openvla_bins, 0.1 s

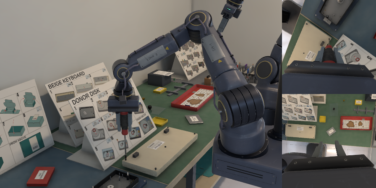R 351 -282 1617, -34 82 47, 39 -33 86, 38. L -61 126 1375, 2 94 34, -100 0 6, 29. Base. Camera 754, -2 -94 -34

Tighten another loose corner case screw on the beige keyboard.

128 128 128 128 128 128 89 128 129 128 128 148 135 0 128 128 128
